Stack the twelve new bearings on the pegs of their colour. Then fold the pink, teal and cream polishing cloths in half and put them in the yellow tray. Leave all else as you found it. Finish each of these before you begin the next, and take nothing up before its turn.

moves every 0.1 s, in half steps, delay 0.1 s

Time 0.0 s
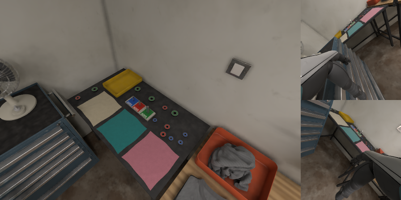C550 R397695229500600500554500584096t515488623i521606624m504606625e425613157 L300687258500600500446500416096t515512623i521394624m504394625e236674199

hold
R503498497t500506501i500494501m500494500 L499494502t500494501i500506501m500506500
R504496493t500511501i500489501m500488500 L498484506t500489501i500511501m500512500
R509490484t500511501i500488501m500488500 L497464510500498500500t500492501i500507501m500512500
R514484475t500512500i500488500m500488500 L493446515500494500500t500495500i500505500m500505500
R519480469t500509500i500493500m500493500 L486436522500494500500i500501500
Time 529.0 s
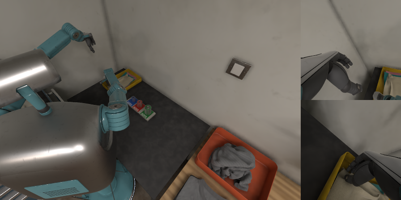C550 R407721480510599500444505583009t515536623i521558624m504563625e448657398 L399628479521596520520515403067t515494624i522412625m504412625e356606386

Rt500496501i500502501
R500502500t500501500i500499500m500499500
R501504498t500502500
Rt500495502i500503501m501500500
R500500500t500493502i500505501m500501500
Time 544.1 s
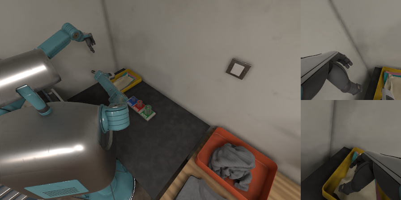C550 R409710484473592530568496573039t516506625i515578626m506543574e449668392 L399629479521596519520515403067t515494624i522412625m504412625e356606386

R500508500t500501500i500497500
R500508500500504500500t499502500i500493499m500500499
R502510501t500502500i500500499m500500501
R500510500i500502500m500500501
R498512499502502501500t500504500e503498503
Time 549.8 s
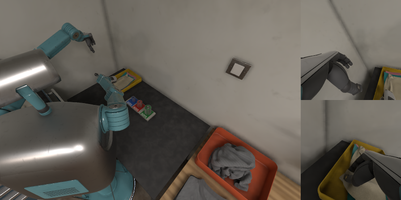C550 R411722486473591531575500567003t517534623i516561624m506544566e443662394 L399628479521596520520515403067t515494624i522412625m504412625e356606386

Rm500500504
Rm500500503
Rt498501500i500498500
Rt498505499i500494499m500500499
R503506500t499507498i501492498m500500497
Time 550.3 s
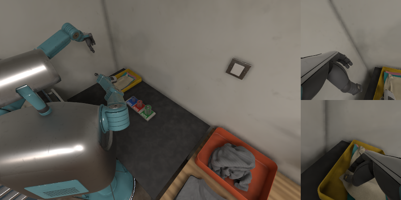C550 R411722486473591531575499567003t517534624i516561625m506543570e443662394 L399628479521596520520515403067t515494624i522412625m504412625e356606386

hold
R504506501t499505499i501496499m500500497
Rm500500497
R502506501t499504499i500496499m500500497
R503506503t499505499i500495499
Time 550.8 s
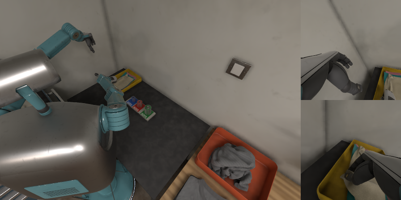C550 R411722487473591531574500567000t517539623i517555624m507544565e443662394 L399628479521596520520515403067t515494624i522412625m504412625e356606386

Rm500501498
R504506501t499506498
R504506501i501494498m500501499
Rt499507498
R504506501
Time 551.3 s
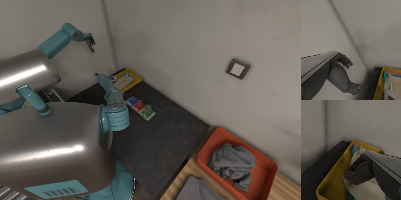C550 R412722487473591531574500567000t517539623i516555624m507545563e443661394 L399628479521596520520515403067t515494624i522412625m504412625e356606386

hold
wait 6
R503500500
hold
R503496500
R501490498e512498505
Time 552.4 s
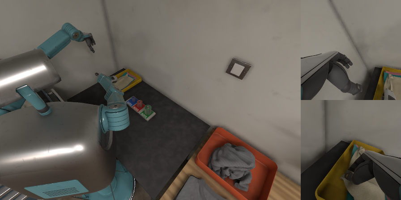C550 R412722487473591531575500567000t517539623i516555624m507545563e444662395 L399629479521596519520515403067t515494624i522412625m504412625e356606386

R500488500e515496507
R500486500e513496506
R500486500e512498505
R500484500e509496505
R500488500e507498504
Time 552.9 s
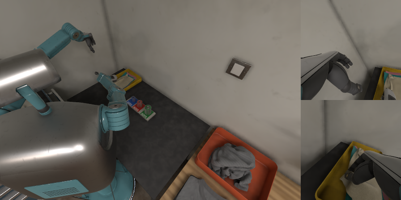C550 R412719487473591531575500567000t516539623i516555624m507545563e447661396 L399628479521596520520515403067t515494624i522412625m504412625e356606386

R500490500e506498502
Re503500503
hold
hold
hold
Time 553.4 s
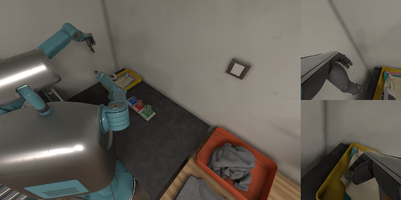C550 R412717487473591531575500567000t516539623i516555624m507545563e448661396 L399629479521596519520515403067t515494624i522412625m504412625e356606386

R498498499
R498494499498498499500
R496490499498496496500
R493484496498496496500
R490480494498496496500
R491478495497494495500
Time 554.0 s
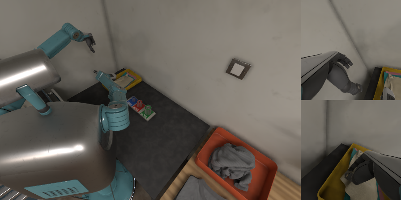C550 R411714486475592529573499568000t516539623i516555624m507545563e448660397 L399628479521596520520515403067t515494624i522412625m504412625e356606386

R488478495497494495500
R487478494498494496500
R487478491498492496500
R488480490498492493500
R488482490498492493500
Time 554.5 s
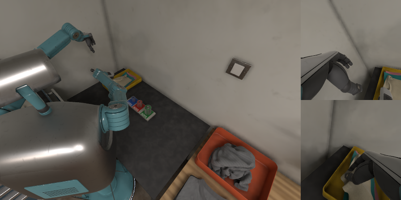C550 R408709485477594526569497572000t516539623i516555624m507545563e449659397 L399629479521596519520515403067t515494624i522412625m504412625e356606386

R484482488497490495500
R484484488497490495500
R484484488497492495500
R483486486497492495500
R483486486497490495500
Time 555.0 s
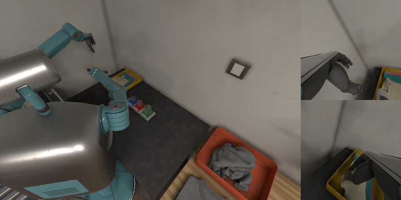C550 R404704481481596522562495578000t516539623i516555624m507545563e449658398 L399629479521596519520515403067t515494624i522412625m504412625e356606386

R483488486497490495500
R483490486495490496500
R483492483495490496500
R482492482498490496500
R482494482498490496500
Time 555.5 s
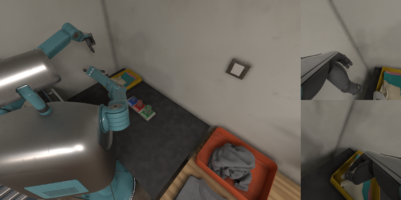C550 R400701477483597517555495583000t516539623i516555624m507545563e448658398 L399629479521596519520515403067t515494624i522412625m504412625e356606386

R483496483498490496500
R483496486497492497500
R485496487497494497500
R491496489497494497500
R494498492
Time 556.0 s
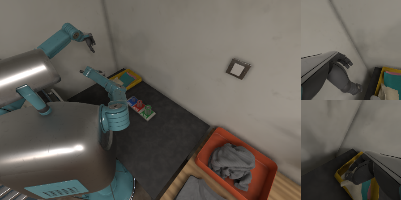C550 R395700473485598514548495587000t516539623i516555624m507545563e448658398 L399629479521596519520515403067t515494624i522412625m504412625e356606386

R497500497
hold
hold
hold
hold
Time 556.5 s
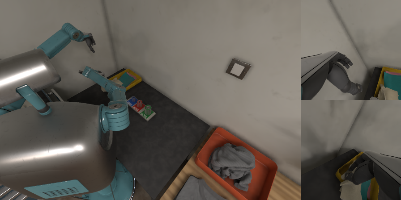C550 R395700472485598513547495588000t516539623i516555624m507545563e448658397 L399629479521596519520515403067t515494624i522412625m504412625e356606386

hold
hold
hold
hold
hold
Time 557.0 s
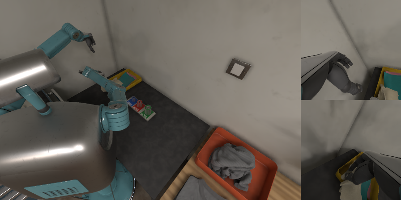C550 R395700472485598513547495588000t516539623i516555624m507545563e448658397 L399629479521596519520515403067t515494624i522412625m504412625e356606386

hold
R497500497501498498500
R494500492
R488502487498496499500
R482504482497494497500e497498500
R477504475497492497500
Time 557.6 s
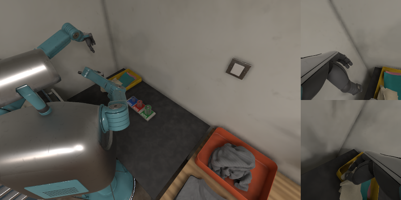C550 R393700471486598513545495589000t516539623i516555624m507545563e447659397 L399629479521596519520515403067t515494624i522412625m504412625e356606386

R474502472497492497500
R472502471497492497500
R472504471498492496500e491496498
R472504471498492496500e495488503
R472502471497492497500e495484506
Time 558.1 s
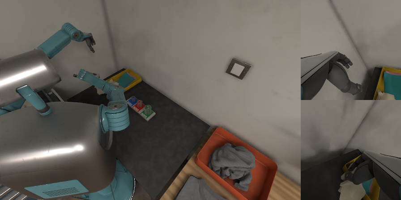C550 R386701463488599510538496592000t516539623i516555624m507545563e445659397 L399628479521596520520515403067t515494624i522412625m504412625e356606386

R472502471497490497500e493484505
R472504471497490497500e492484503
R472504471497492497500e489484504
R472504471497492497500e488484505
R472504471497492497500e486482504
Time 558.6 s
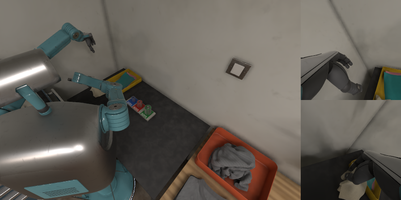C550 R379702455490599507531497595000t516539623i516555624m507545563e443655398 L399629479521596520520515403067t515494624i522412625m504412625e356606386

R472504471495492496500e483482501
R474504469495492496500e483482501
R475506471497492497500e486490498
R474506472497492497500
R472506471496492499500
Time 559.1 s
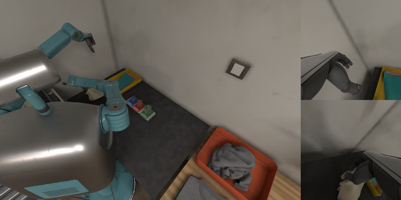C550 R372703447492600503524498597000t516539623i516555624m507545563e439651398 L398628479521596519520515403067t515494624i522412625m504412625e356606386

R472508471496492499500
R474508472497492497500
R477506475497494497500
R480504477498496499500
R485504484
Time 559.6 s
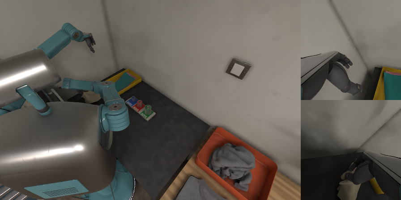C550 R364705440494600500517501599000t516539623i516555624m507545563e434651396 L399629479521596519520515403067t515494624i522412625m504412625e356606386

R491504489500498500500
hold
hold
hold
hold
R503498500
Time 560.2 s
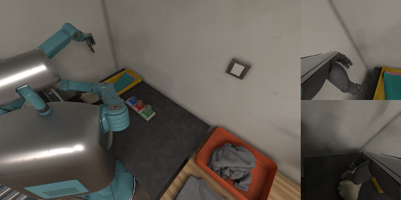C550 R362706437494600499515501599000t516539623i516555624m507545563e432652395 L399629479521596519520515403067t515494624i522412625m504412625e356606386

R506494500
R510486498
R515480495
R521476494501500498500
R524472494e527478521
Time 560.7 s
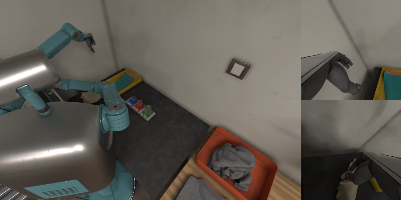C550 R365703437494600500515501599000t516539623i516555624m507545563e435651396 L398629479521596520520515403067t515494624i522412625m504412625e356606386

R526472494e530468523
R526474494e528476519
R526476491e528486513
R528478489500500500500
R530480486
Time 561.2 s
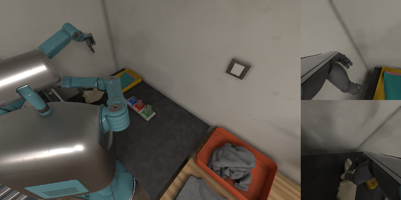C550 R373695434495600501515500599000t516539623i516555624m507545563e445646402 L399628479521596520520515403067t515494624i522412625m504412625e356606386

R531484485500498500500
R531488485
R531490485
R531490482
R531490482
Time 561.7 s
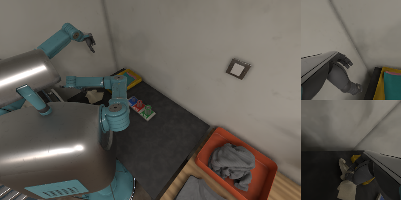C550 R381692430494600501514500599000t516539623i516555624m507545563e454646403 L399629479521596519520515403067t515494624i522412625m504412625e356606386

R531492482498498499500
R533492483
R529492485
R525494487
R516496490
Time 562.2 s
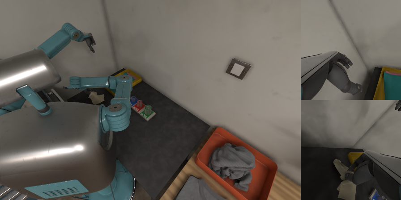C550 R388689426495600500514500599000t516539623i516555624m507545563e460646404 L399629479521596519520515403067t515494624i522412625m504412625e356606386

R511498494
hold
hold
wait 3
R498502499
R497506497
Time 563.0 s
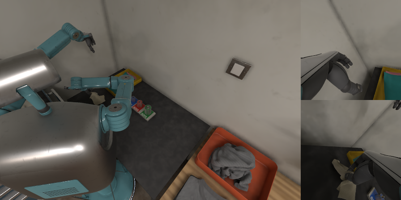C550 R390689425495600500514501599000t516539623i516555624m507545563e462646404 L399629479521596519520515403067t515494624i522412625m504412625e356606386

R495512493501502498500e493500499
R492516488
R490522487501504498500
R489526485498504499500
R487526484498504499500
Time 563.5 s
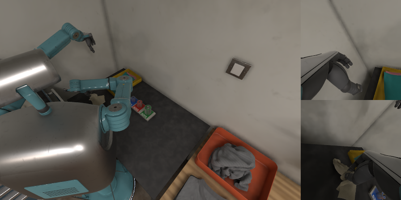C550 R389693422496600501515500599000t516539623i516555624m507545563e460648403 L399628479521596520520515403067t515494624i522412625m504412625e356606386

R487526484
R485526487500504500500
R484526488500504500500
R482526490498504499500
R481524494497504500500
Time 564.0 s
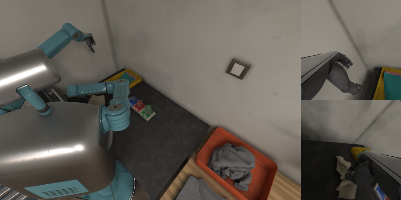C550 R385700419497600500519500598000t516539623i516555624m507545563e455652401 L399629479521596519520515403067t515494624i522412625m504412625e356606386

R479522497499504502500
R477522502499504502500
R476520506499502502500
R478518510
R480516511500500503500e484498497
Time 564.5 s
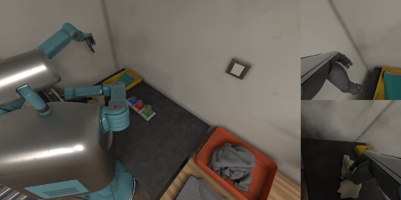C550 R379706419496600499522502598000t516539623i516555624m507545563e449655399 L399629479521596520520515403067t515494624i522412625m504412625e356606386

R482512511499500504500
R488508508
R490504505
R496502502
hold
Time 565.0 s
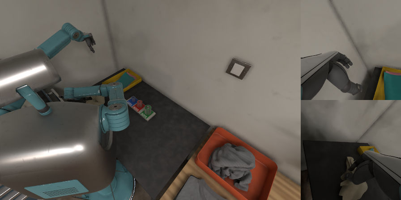C550 R375709421494600498522503598000t516539623i516555624m507545563e445655398 L399629479521596519520515403067t515494624i522412625m504412625e356606386

hold
hold
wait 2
R497502503
R493506505
R489512506499498502500
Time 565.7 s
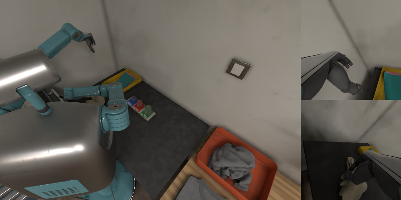C550 R374709421494600498522503598000t516539623i516555624m507545563e445655398 L399629479521596520520515403067t515494624i522412625m504412625e356606386

R485518508
R482520511499498502500
R482518511497498503500
R484518513497498503500
R482518511499498504500
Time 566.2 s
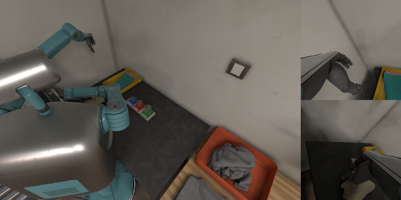C550 R370714424492600496520506598000t516539623i516555624m507545563e442657396 L399629479521596519520515403067t515494624i522412625m504412625e356606386

R482518511
R484518510499498502500
R488514508499498502500t500504499i501496499m500500502
R490508505t499497500i500502500m500500504
R496504505t499491501i499509501m500498508
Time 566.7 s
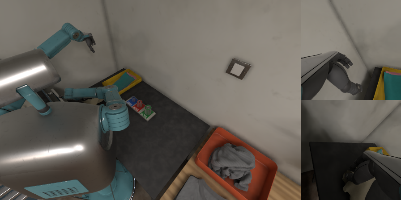C550 R366718427491599495519507598000t516539623i517555624m507545564e439658395 L399629479521596519520515403067t515494624i522412625m504412625e356606386

R499502502t499490501i499509501m500499508
Ri499507501
Rt500497500
Rm499500502
Rt500498500i500502500
Rt500496500i500503500
hold
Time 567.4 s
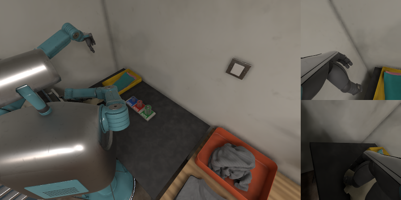C550 R366719427491599495519507598010t515529624i516565625m506543574e438658394 L399629479521596519520515403067t515494624i522412625m504412625e356606386

hold
Rt500497500i499503500
Rt500497500i499504500
hold
hold
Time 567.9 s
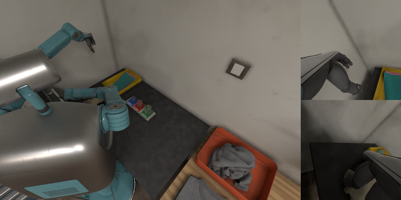C550 R366719427491599495519507598018t515524624i515570625m506543574e438658394 L399629479521596519520515403067t515494624i522412625m504412625e356606386

Rt500498500i500502500
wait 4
R500494500500498500500t500498501i500501500
R500486503
R501474508501496498500t500499500
R501464511501494498500
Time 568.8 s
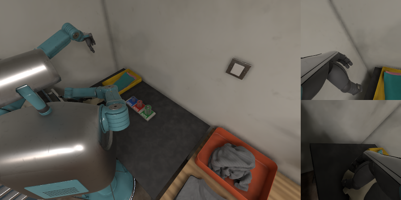C550 R366716427491599495518507598023t515520625i515573626m506543574e438658395 L399629479521596519520515403067t515494624i522412625m504412625e356606386

R507460514501488498500e514474517
R513460516503484497500e524472521
R517466520504476498500e536476523
R521474521504470498500
R527478523504466498500
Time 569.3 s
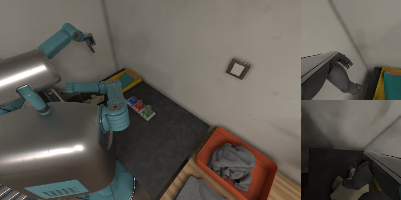C550 R369707432493600497502504600023t515520624i515573626m506543574e444652399 L398629479521596519520515403067t515494624i522412625m504412625e356606386

R530478523503466500500
R530480523503466500500
R530482523503466500500
R530486523503466500500
R528488519503468500500
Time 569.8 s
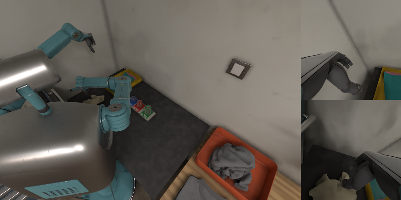C550 R377701438495600498471500596023t515520624i515573626m506543574e458648403 L399629479521596520520515403067t515494624i522412625m504412625e356606386

R528492516503468500500e546484505
R528494516506466500500e544482504
R528496516504466501500
R528498513503466500500
R528498513503466500500
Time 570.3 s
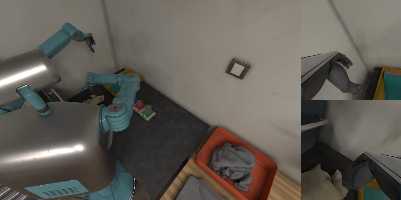C550 R385700442496600501443497582023t515520624i515573626m506543574e471644404 L399628479521596520520515403067t515494624i522412625m504412625e356606386

R528498516503466500500
R528498516503468500500
R527500515503468500500
R524502512503466500500
R521506510503466500500
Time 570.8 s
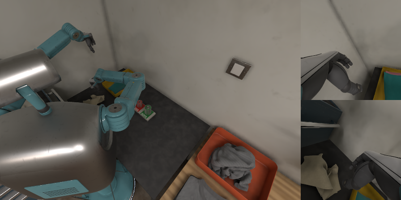C550 R392699446495600502419495558023t515520624i515573626m506543574e480641403 L399629479521596520520515403067t515494624i522412625m504412625e356606386

R519510511503466500500
R516512509500466500500
R512512508499466502500
R510512506502466501500
R509512505502468501500
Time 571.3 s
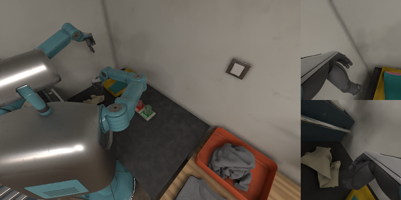C550 R396702448494600502406494533023t515520624i515573626m506543574e481643403 L399629479521596520520515403067t515494624i522412625m504412625e356606386

R509510505502472501500
R506508505500482500500
R503504503500490500500
R502502501500494500500
hold
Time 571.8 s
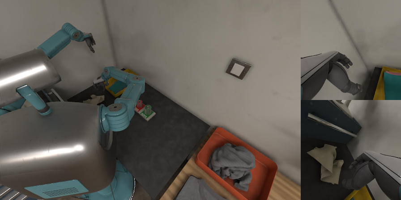C550 R398704449493600501401493515023t515520624i515573626m506543574e479646402 L399629479521596519520515403067t515494624i522412625m504412625e356606386

hold
hold
R497504500502498501500
R494510500503498503500
R489520501506496505500e494510498
R486526501509492508500e491516498
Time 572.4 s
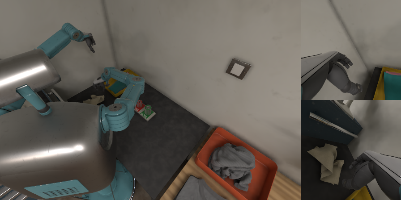C550 R397706450492600502401492513023t515520624i515573626m506543574e478648402 L399629479521596519520515403067t515494624i522412625m504412625e356606386

R486528501509490508500
R485530503509492508500
R485530503509492508500
R489530501508492507500
R493530499505496504500
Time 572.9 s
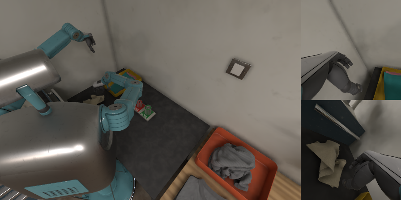C550 R393713450484598510401484504023t515520624i515573626m506543574e475653401 L399629479521596519520515403067t515494624i522412625m504412625e356606386

R494530500
R497526500
R500518500
R500514500
R500510500
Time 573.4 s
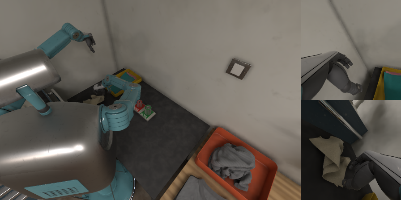C550 R392720450483598511402483503023t515520624i515573626m506543574e473658399 L399629479521596520520515403067t515494624i522412625m504412625e356606386

R500508500
R502506501
hold
R500502500
hold
hold
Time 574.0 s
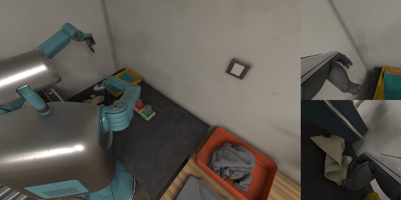C550 R392721450483598511402483503023t515520624i515573626m506543574e472659399 L399629479521596519520515403067t515494624i522412625m504412625e356606386

hold
hold
R500502500
R500504500t501500500
hold
R500504500
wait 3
R498506499
hold
R500506500
R500506503t501500501
R500506506t500500501
R502506507
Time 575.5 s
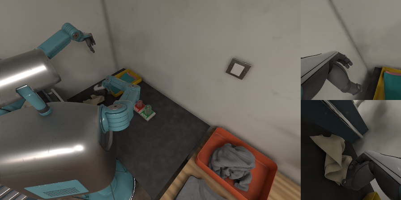C550 R392722451484598511402483503023t516520624i515573626m506543574e471659399 L399628479521596520520515403067t515494624i522412625m504412625e356606386

R502506510
R502504513t497499500
R502504513
R504504514t495498500
R504504514t494498500
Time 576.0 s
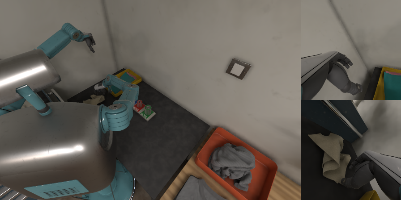C550 R392721453484598510401483503021t518522625i515573626m506543574e469659399 L398629479521596520520515403067t515494624i522412625m504412625e356606386

R504502514t495497500
R502504513t496497500
R502504513
R504504514t497497500
R504504514
